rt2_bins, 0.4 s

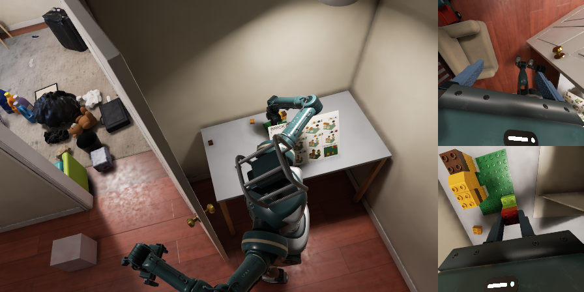R 95 -645 123, -1 0 -100, -52 85 0, 30. L 431 371 490, 0 0 -100, 0 -100 0, 110. Base. Camera -2 508 1625, 23 -52 -82, -97 -20 -14

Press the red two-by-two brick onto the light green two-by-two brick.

0 128 128 138 129 128 129 145 128 128 128 128 128 128 0 128 128 128
